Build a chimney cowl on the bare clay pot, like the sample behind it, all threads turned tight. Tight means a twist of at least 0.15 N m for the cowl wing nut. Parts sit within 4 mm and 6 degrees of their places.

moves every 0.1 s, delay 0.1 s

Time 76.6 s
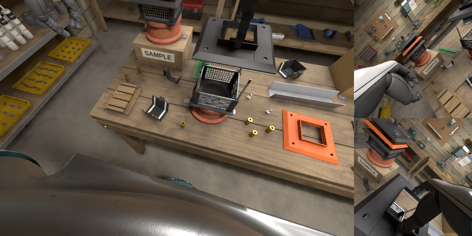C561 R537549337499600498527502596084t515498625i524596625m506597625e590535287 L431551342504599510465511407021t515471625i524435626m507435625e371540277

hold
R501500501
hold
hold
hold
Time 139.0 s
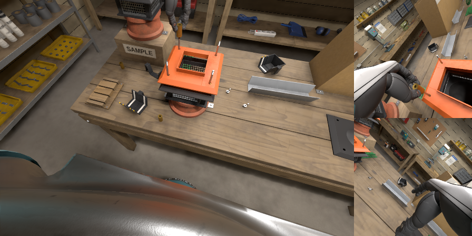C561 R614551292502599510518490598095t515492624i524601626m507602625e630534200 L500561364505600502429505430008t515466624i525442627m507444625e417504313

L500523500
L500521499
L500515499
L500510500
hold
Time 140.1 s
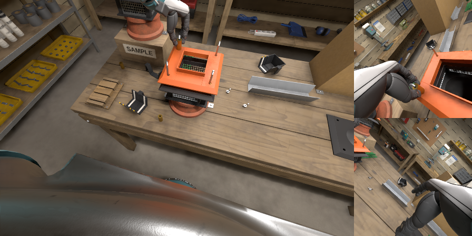C561 R614551292502599510518490598095t515492624i524601626m507602625e630534200 L500572364505600502429505430009t515466625i525442627m506444625e417507315

L500498500t500501500i500499500m500499500
L500495500t500502500i500498500m500498500
L500486500t500502500i500498500m500497500
L498478501t500506500i500494499m500493500
L488480507500496500500t501510500i499489499m500488500
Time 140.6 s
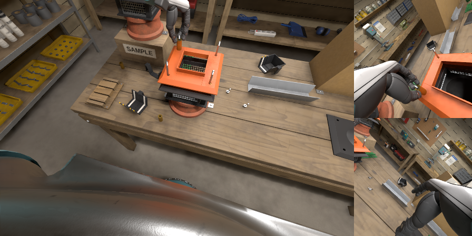C561 R614551292502599510518490598095t515492624i524601626m507602625e630534200 L500568364505600502429505430014t514469625i525439627m506442625e417506314

L477489514500491501500t501511500i499488499m500486501
L466505520499487501500t501506499i499492499m500490500e484504495
L460518523499485501500m500495500e484510498
L457527522499484501500e484511498
L457528520499484502500e485510497
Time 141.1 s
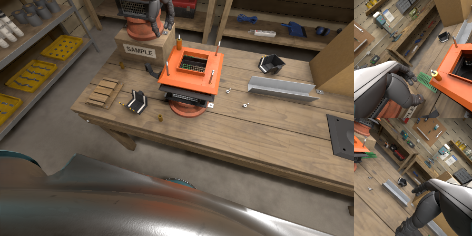C561 R614551292502599510518490598095t515492624i524601626m507602625e630534200 L485569373504600502444503417037t515479624i524427625m507427625e411507312

L457529518499485502500t500500501
L456529518499485501500
L455528518499485501500
L455526518499485501500
L455526518499485501500
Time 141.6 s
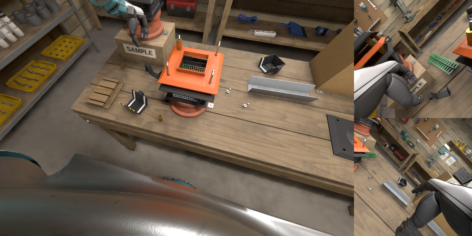C561 R614551292502599510518490598095t515492624i524601626m507602625e631534200 L461584383501600500469500405037t515479625i524427625m507427625e404513311

L454525518499486501500
L454525518499486501500
L455526518499486501500
L456528518499486501500
L459529517499487501500
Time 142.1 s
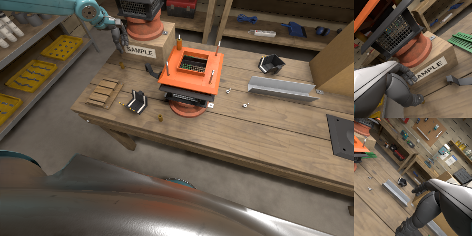C561 R614551292502599510518490598095t515492624i524601626m507602625e630534200 L437598392501600497495497400037t515479625i524427625m507427625e400520311

L471526512499491500500e507511507
L484522507500495500500
L494512503
L498504501
L500500500
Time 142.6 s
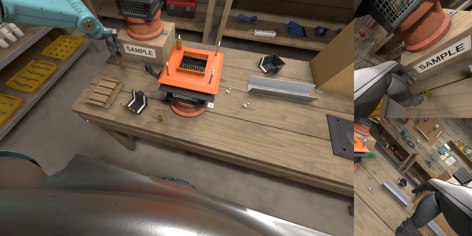C561 R614550292502599510518490598095t515492624i524601626m507602625e630534200 L426608396501600497507496400037t515479625i524427625m507427625e403525314

hold
L501503500t500496500i500503500m500502500
L500515500t500494500i500505500m500505500
L500528500
L500531500t500495500i500505500m500505500
L500525500t500495500i500505500m500505500
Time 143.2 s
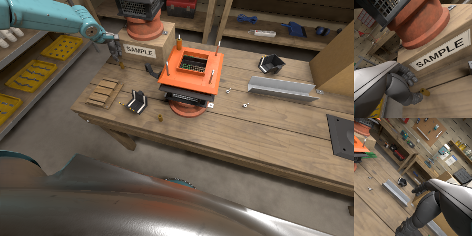C561 R614550292502599510518490598095t515492624i524601626m507602625e630534200 L426614396501600496507496400028t515474625i524431625m507431625e404528315

L500518500t500495500i500505500m500505500e511505506
L500512500t500495500i500505500m500505500e512500506
L500505501t500495500i500505500m500505500
Lt500495500i500505500m500505500
Lt499495500i500505500m500505500
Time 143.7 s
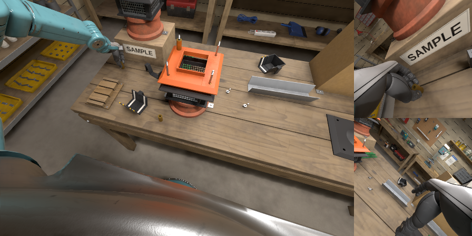C561 R614551292502599510518490598095t515492624i524601626m507602625e630534200 L426623396501600497507497400015t516467625i524438625m506438625e409532318

Lt500497499i499501500m500501500
Lt500493498i499502499m500502499
Lt501489496i499503498m500503498
L500498500t501488496i499505498m499504497
L502483498t501488496i499506498m499506497
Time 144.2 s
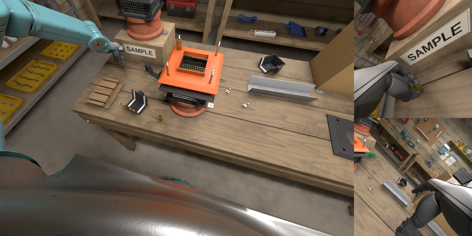C561 R614551292502599510518490598095t515492624i524601626m507602625e630534200 L426623396501600497507497400011t515466625i524439625m507440626e409532318

L506466494
L515460485500502500500t501490497i499507498
L524465476500504500500m500505499
L530468471500505500500
L531469470499505500500
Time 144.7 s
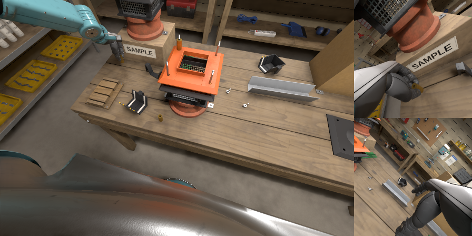C561 R614551292502599510518490598095t515492624i524601626m507602625e630534200 L432608391501600497504497400009t515464624i524439625m506441625e404520314

L532469469499505500500
L532470469499504500500
L531470470499504500500
L531469470499505500500
L531469470500505500500
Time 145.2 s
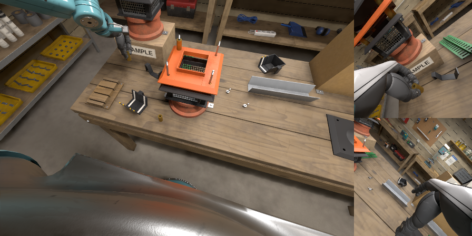C561 R614551292502599510518490598095t515492624i524601626m507602625e630534200 L448592375500600497496497400009t515464624i524439625m506441625e401508307

L531469470500505500500
L531470470499505500500e504484492
L532470469499505500500e503489494
L531470470499505500500e505489495
L531469470500504500500e505491497
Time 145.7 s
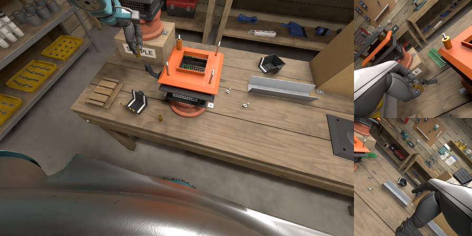C561 R614551292502599510518490598095t515492624i524601626m507602625e630534200 L465576359500600497487497401009t515464624i524439625m506441625e403498302

L531469470500504500500e508489497
L531470470499505500500e510489498
L531469470499505500500e512489499
L531469470499505500500e513491501
L531470470500505500500e516490501
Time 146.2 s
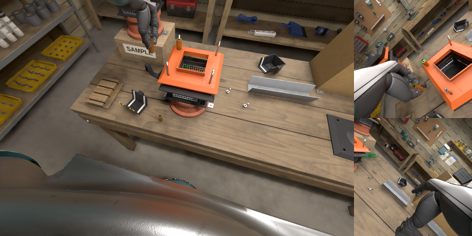C561 R614550292502599510518490598095t515492624i524601626m507602625e630534200 L481559343499600497479497402009t515464624i524439625m506441625e407492301

L529472472500504499500e516491501
L519482483e511495501
L507493494499501500500
L500500500
hold
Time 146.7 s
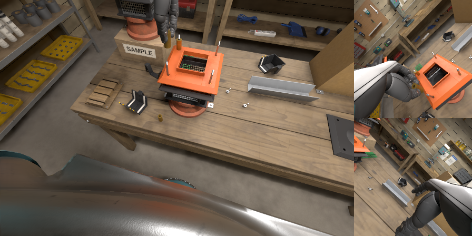C561 R614550292502599510518490598095t515492624i524601626m507602625e630534200 L493548332499600497473497404009t515464624i524439625m506441625e414489301

hold
Lt502490497i498508498
R500497500e500496499 L500497500e501491494
R500490499e499488497 L500490499e505472482
R500481498e499479496 L500480498501500499500e506462477
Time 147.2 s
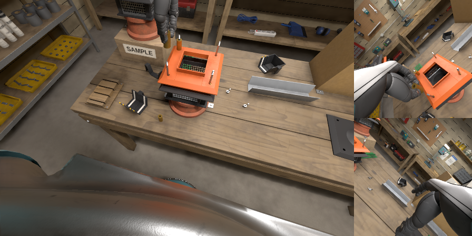C561 R614550292502599510518490598095t515492624i524601626m507602625e631534200 L493548332499600496473496404009t515464624i524440626m506441625e414488301

R500475498501500500500e499475498 L499474498e503467484
R499474500e499476500 L499474500e500476493
R499477502e500479502 L500477502e500481498
R500482502e500481502 L501482502e501484500
R501490501499500500500e500486501 L501490501e501489502
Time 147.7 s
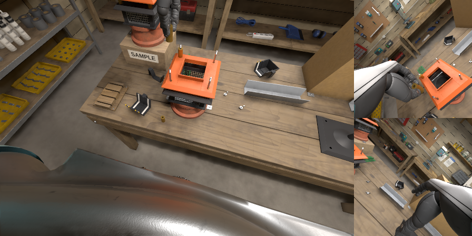C561 R615549297502599511518489598095t515492624i524601626m507602625e632535204 L494547337500600497473497404009t515464624i524440626m506441625e417485299

Re500495500
R500501501
L500500501
hold
R500499499 L500499499500500501500
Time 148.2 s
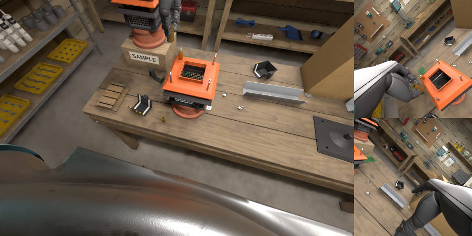C561 R615551298502600510518490598095t515492624i524601626m507602625e632534206 L495549338500600497473497404009t515464624i524440626m506441625e417485300

L499509499e500506506
L499527500e498517516
L498540501e497528524
L498544500e498534526
L498539500e500530521
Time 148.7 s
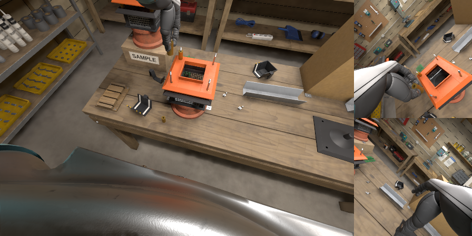C561 R615551298502599510518490598095t515492624i524601626m507602625e632534206 L494560338499600497473497404009t515464624i524440626m506441625e417491306

L499529500e502519513
L500518499
L500508499
hold
hold
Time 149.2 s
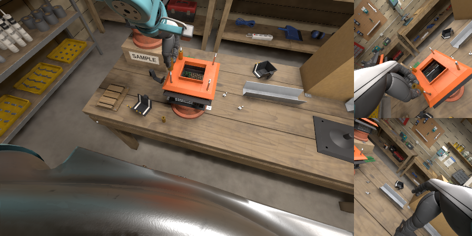C561 R615551298502599510518490598095t515492624i524601626m507602625e632534206 L494572338499600497473497404009t515464624i524440626m506441625e417500313

L499502499503500499500
L498504499506499497500
L498505499505499497500
L499505499502500499500
L500506500
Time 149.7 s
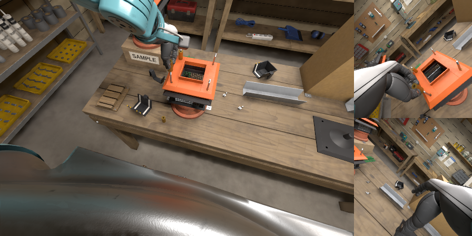C561 R615551298502599510518490598095t515492624i524601626m507602625e632534206 L493574338502600503474503404009t515464624i524440626m506441625e416501313

L501508500
L500515500
L500522500
L500523500
L500521500
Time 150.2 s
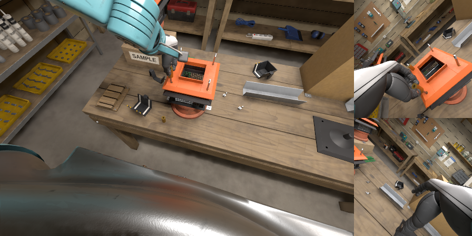C561 R615551298502599510518490598095t515492624i524601626m507602625e632534206 L493581338502600503473503404009t515464624i524440626m506441625e418504315

L500515500
L500509500
L500504500
hold
hold
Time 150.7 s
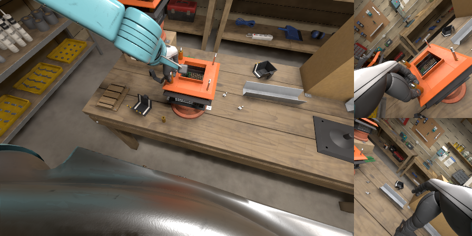C561 R615551298502599510518490598095t515492624i524601626m507602625e632534206 L493587338502600503473503404009t515464624i524440626m506441625e420508317

R479499504501492500500t500505500i500500499m500497500 L500499500t501493498i499507498m500503498
R458498509501485500500t500511500i500495499m500491500 L500498500t500498499i499502499m500501499
R447497511501482500500t500514500i500492499m500487500 Lt500501500i500499500m500499500
R446497510501482500500t500513500i500493499m500487500 L500496500t500501500i500498500m500498500
R446498508501482500500t500514500i500491499m500488500 L500486500t500501500i500498500m500498500
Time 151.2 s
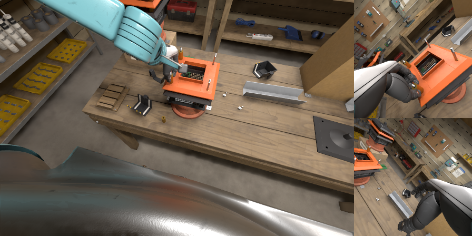C561 R598550301500599511498489599074t515503624i524594626m507592625e633535213 L493587338502600503473503404012t515466624i524439626m506441625e420507317

R446498507501483501500t500514500i500488500m500488500 L498478501t500502500i500498500m500497500
R446501506501484501500t500512500i500488500m500488500 L486479504500501500500t500506500i500495500m500494500e477495489
R447505505501485501500t500503500i500488500m500490500 L471486509501502500500t500511500i500490500m500489501
R447511505501486501500t500502500i500495500m500495500e494504535 L460503511501502500500t500511500m500490501
R448516504501486501500t500502500i500495500m500497500e492504534 L455519509501502500500m501493500
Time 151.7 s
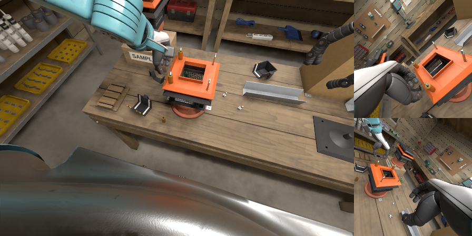C561 R570551305496599513469487594043t515518624i524578625m507575625e632537233 L485578340502600504472504404028t515474625i524431626m506432626e411505312

R450520504501487500500i500496500e490508536 L455529507501502500500
R451522503501488500500i500498500m500498500 L457534504501503500500
R452524503501488501500t501511498i499493499m499493499 L459538500501503500500
R453525503501489501500t500502500i500498500m500499500 L461540497501503501500
R453527502501490501500t500499500i500499500m500502500 L463540495501503501500e473527476
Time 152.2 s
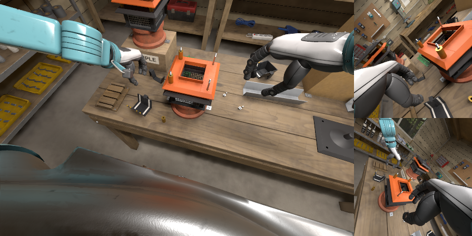C561 R543562306492599513448485584031t515525623i524572625m506570625e625541252 L463595342502600506467506406037t515479624i524427626m507427625e388520302

R453528502501491501500t500495501 L466538494501502500500e476522476
R454528503501491501500 L479524496
R454529503501491501500i500501500 L492509498500501500500
R456530504500492501500
R457531505500494500500
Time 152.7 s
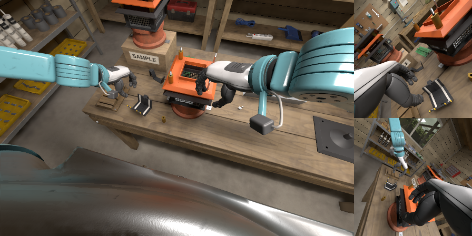C561 R518577308489599512435484574037t515521624i524572625m507573625e611552270 L451608341502600507464507407037t515479624i524427626m507427625e378530293

R457532506501494500500
R458534507501494501500
R461536510501495501500e469521512
R464537512501496501500
R467539515500497500500
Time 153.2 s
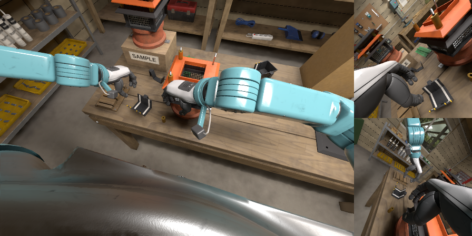C561 R496595311488599512428483567037t515521624i524573625m507573625e593564280 L451608340502600506464507407037t515479624i524427626m507427625e378530293

R472542519500498500500
R479544523
R486544524501499501500
R493537519
R498527512
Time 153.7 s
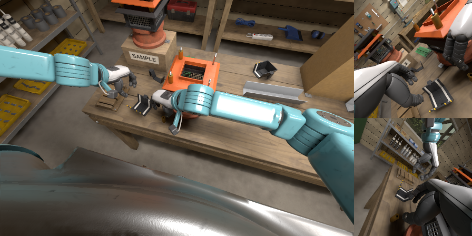C561 R484617322487599511426483565037t515521624i524573625m507573625e579574281 L451607340502600506464507407037t515479624i524427626m507427625e378530292

R501514506500500500500
hold
hold
R501500500
R501503500t500503500i500498500m500498500
R501516501t500505500i500496500m500496500e499504497
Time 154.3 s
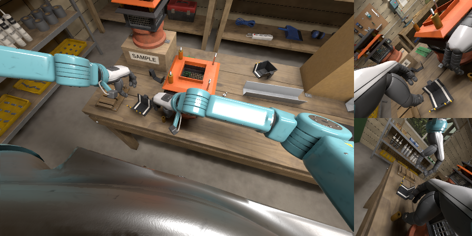C561 R484622324487598511425483564037t515521624i524573625m507573625e577577279 L451607340502600506464507407037t515479624i524427626m507427625e378530292

R501529501t500505500i500496500m500496500e497509494
R501531501t500504500i500496500m500496500
R500526500t500504500i500496500m500496500
R500517500t500504500i500496500m500496500
R500512500t500504500i500496500m500496500
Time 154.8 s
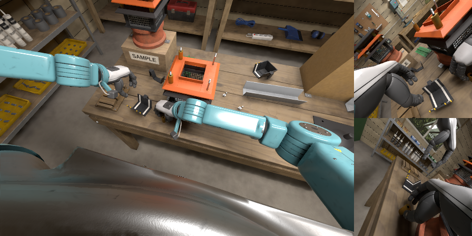C561 R484635324487599511426483564024t516527624i524567625m506567625e576582277 L451608341502600506464507407037t515479624i524427626m507427625e378530293

Rt500504500i500495500m500496500
R500502500t500504500i500495500m500496500
Rt499504500i500495500m500496500
Rt499504500i500495500m500496500
Rt500499500i500499500m500496500
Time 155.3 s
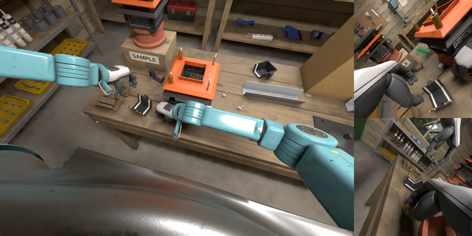C561 R484638324487598511425483564013t515533624i524560626m506561625e575583276 L451608341502600506464507407037t515479624i524427626m507427625e379530293

Ri500501500m500495500
Rt501504499i499498499m500500499
Rt501509498i499495499m500500499
R499500500i499496499
R499500499i499495499m500498500
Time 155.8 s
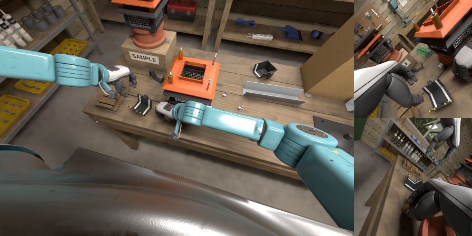C561 R484638324487599511425483564011t515534624i524560626m507559625e575583276 L451608341502600506464507407037t515479624i524427626m507427625e379530293

Rm500497499
hold
Rt501507498
hold
R500491500t501508498i499495498
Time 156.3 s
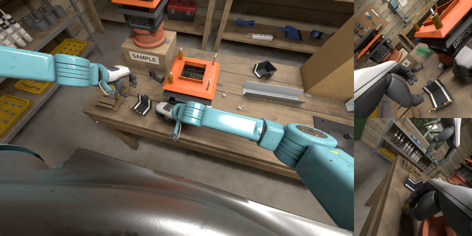C561 R484638324487598511426483564010t515534624i524560626m507559625e575583276 L451608341502600506464507407037t515479624i524427626m507427625e379530293

R501474498
R505460493i499494498
R510455485500501500500e519483505
R514454481t501510497
R515454481500502500500m499497499
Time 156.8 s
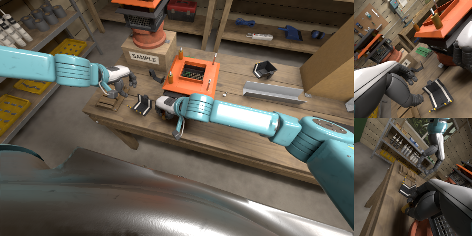C561 R487621320487598512426482565010t515534624i524559626m507559625e580578278 L451608341502600506464507407037t515479624i524427626m507427625e379530293

R517454484
R518453488i499494498
R519452492499501500500m500497499e518472505
R521452496499502500500e518470505
R524454501e520470502
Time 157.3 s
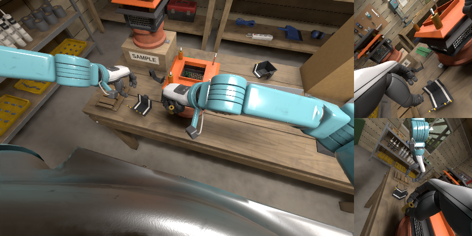C561 R496596313487598512428482567009t514535624i524559626m506558625e591568279 L451608341502600506464507407037t515479624i524427626m507427625e379530293

R527457506500501500500e521471498
R530460513500501500500
R533464519500502500500
R535470523
R537477526500502500500
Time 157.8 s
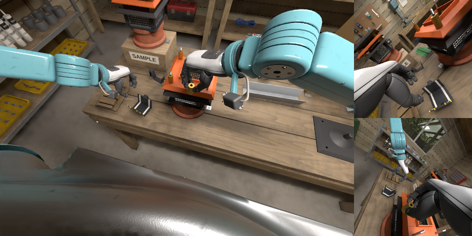C561 R512575319487598512430482569009t514535624i524559626m506558625e602553278 L451608341502600506464507407037t515479624i524427626m507427625e379530293

R535486524
R527497519
R516503512
hold
R501501501500501499500
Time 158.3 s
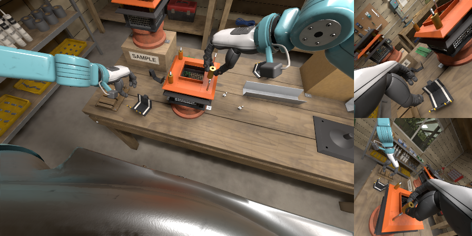C561 R526571329487598513431482570009t514535624i524559626m506558625e609549272 L451608341502600506464507407037t515479624i524427626m507427625e378530293

hold
hold
R501503502497500499500
R502505503494500499500
R501505502
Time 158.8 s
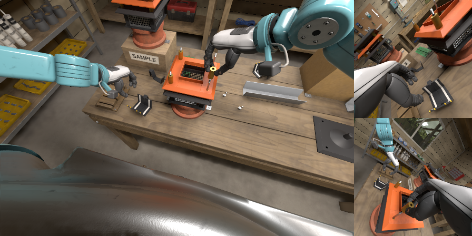C561 R526572329489599510431485571009t514535624i524559626m506558625e609549273 L451608341502600506464507407037t515479624i524427626m507427625e379530293

R500505500498500500500
R500507500
R500509500
R500515500
R500522500
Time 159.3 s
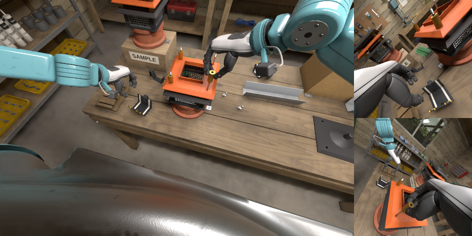C561 R526576329489599507431487571009t514535624i524559626m506558625e608550273 L451608341502600506464507407037t515479624i524427626m507427625e379530293

R500524500
R500521500
R500515499
R500509499
R500504500
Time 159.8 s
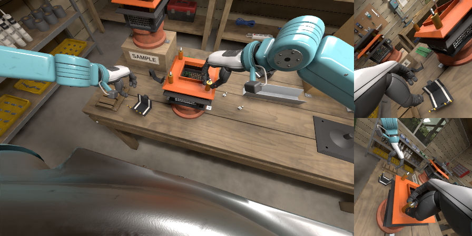C561 R526586329489599507431488571009t514535624i524559626m506558625e608556271 L451608341502600506464507407037t515479624i524427626m507427625e379530293

hold
hold
R500500500t502507498i499495498m500498499
R500499500t501502500i500498500m500499500
Rt500499500i500501500m500501500
R500497500t500499500i500501500m500502500
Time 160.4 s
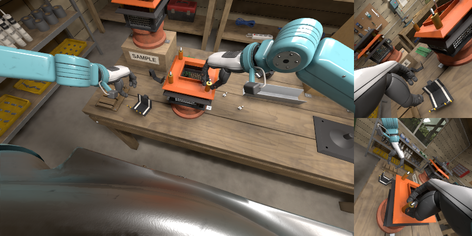C561 R526587329489599507431488571010t515534625i524560626m506559625e608557271 L451608341502600506464507407037t515479624i524427626m507427625e379530293

R500492500t500498500i500502500m500502500
R500486500t500498500i500503500m500503500e501489503
R500475500t500495500i500506500m500506500
R500469500t500490500i500511500m500511500
R500478500t500490500
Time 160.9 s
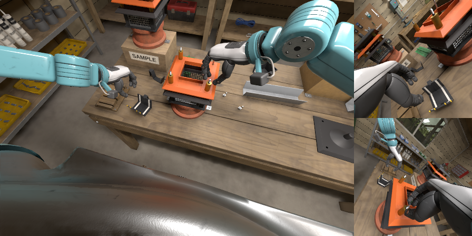C561 R526578329489599507431487571019t514530625i524565626m506564625e608553272 L451608341502600506464507407037t515479624i524427626m507427625e378530293

R500492500t501493500m500507501
R500499500i499502500
Rm500501500
Rt500499500
B499503498
B497507496
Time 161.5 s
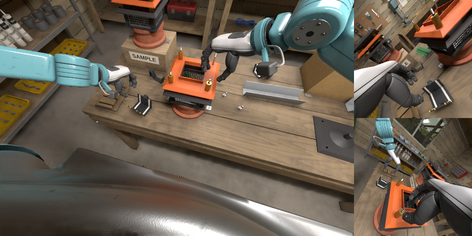C561 R526575329489599507431488571036t515521625i523572626m506572625e608550273 L451608341502600506464507407037t515479624i524427626m507427625e378530292

B494511493
B492516490
B490521487
B488525484
B486529481
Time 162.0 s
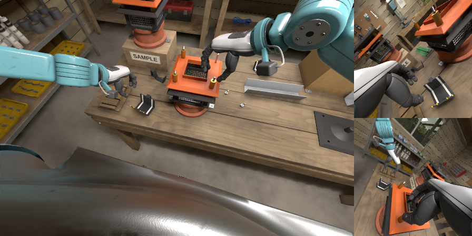C561 R526575329489599507431487571036t515521625i523572626m506572625e609550274 L451608341502600506464507407037t515479624i524427626m507427625e379530292

B484533478
B482537476
B480541474
B478544472
B477548469
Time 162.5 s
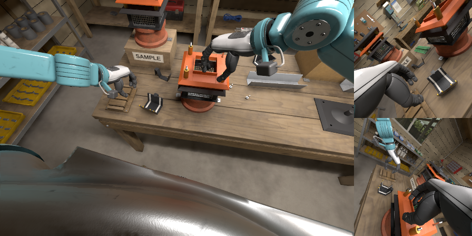C561 R526575329489599507431487571036t515521625i523572626m506572625e610550275 L451608341502600506464507407037t515479624i524427626m507427625e380530292

B476551467
B475554465
B473556464
B472559462
B471561461
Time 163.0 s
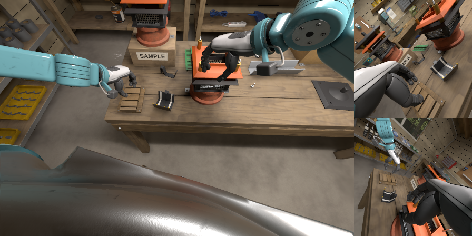C561 R526575329489599507431487571036t515521625i523572626m506572625e611550275 L451608341502600506464507407037t515479624i524427626m507427625e381530292

B471563460
B470564459
B470565458
B470566458
B469567457
